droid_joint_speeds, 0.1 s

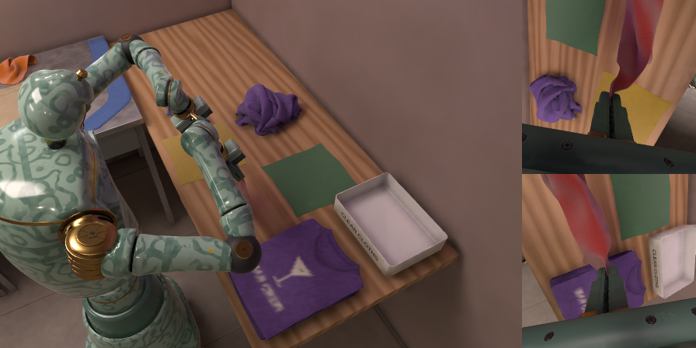R joints 82 28 -64 122 119 -144 48, 458 -97 1080, 43 1 -90, 90 1 43, 3. L joints 103 35 -87 125 111 -114 38, 450 112 1077, 42 1 -91, -91 -2 -42, 2. Torso joints 336. Base. Camera 198 -813 1984, 27 58 -77, 89 -45 -3

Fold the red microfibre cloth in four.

[0.00, 0.00, 0.00, 0.00, 0.00, 0.00, 0.00, 0.96, 0.00, 0.00, 0.00, 0.00, 0.00, 0.00, 0.00, 1.00, 0.000, 0.000, 0.000, 0.00]
